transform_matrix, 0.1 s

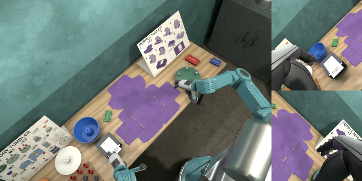R 506 -151 1047, 0 0 -100, 100 0 0, 96, tips 15 -12 123, 21 106 124, 4 106 125. L 459 365 1101, 0 0 -100, -100 0 0, 96, tips 15 12 123, 21 -106 124, 4 -106 125. Base. Camera 256 301 2067, 40 -23 -89, -68 -73 -11
right matrix: 0.000 1.000 -0.005 0.506 1.000 0.000 0.000 -0.151 0.000 -0.005 -1.000 1.047; gripper: 0.096; thumb: 0.015 -0.012 0.123; index: 0.021 0.106 0.124; middle: 0.004 0.106 0.125
left matrix: 0.000 -1.000 0.001 0.459 -1.000 0.000 -0.001 0.365 0.001 -0.001 -1.000 1.101; gripper: 0.096; thumb: 0.015 0.012 0.123; index: 0.021 -0.106 0.124; middle: 0.004 -0.106 0.125
base: 0.000 0.000 0.000

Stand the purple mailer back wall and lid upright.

right matrix: 0.000 1.000 -0.002 0.505 1.000 0.000 0.000 -0.151 0.000 -0.002 -1.000 1.047
left matrix: 0.000 -1.000 0.000 0.458 -1.000 0.000 -0.001 0.366 0.001 0.000 -1.000 1.101
base: 0.009 -0.006 0.027
